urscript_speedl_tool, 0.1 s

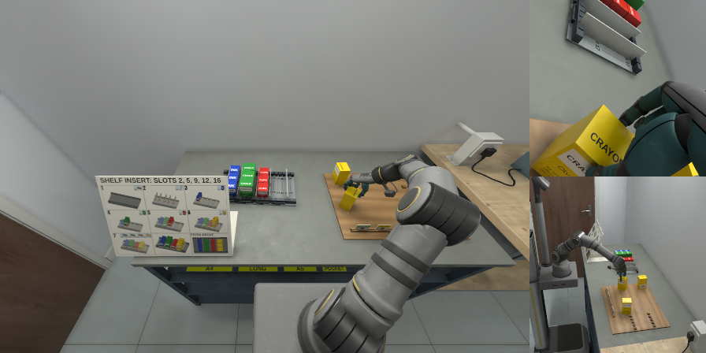R 359 582 476, 0 100 0, -80 0 60, 27, tips 13 13 105, 12 67 105, 6 36 55. Base. Head 0 46. Camera 682, 0 72 70, 100 0 0

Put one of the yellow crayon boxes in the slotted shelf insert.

speedl(in_tool([0.040, 0.167, -0.112, 0.00, 0.00, 0.51]), a=5)
rq_move(217)
set_thumb([0.000, 0.000, 0.000])
set_index([0.000, 0.000, 0.000])
set_middle([0.000, 0.000, -0.014])
set_base([0.000, 0.000, 0.00])
set_head([0.00, 0.00])
